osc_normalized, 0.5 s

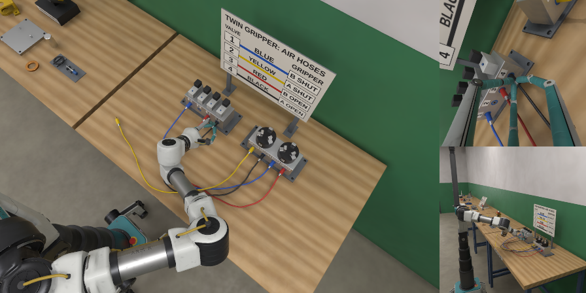R 702 -89 936, 81 6 -58, -58 -4 -81, 6, tips 0 -4 197, 10 10 199, -8 8 199. Camera 320 -464 1998, 29 25 -92, 67 -74 1

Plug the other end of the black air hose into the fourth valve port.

[-0.073, -0.003, -0.037, 0.000, 0.000, 0.000, 1.00, 0.000, -0.001, -0.006, 0.000, 0.000, 0.000, 0.000, 0.000, 0.000]
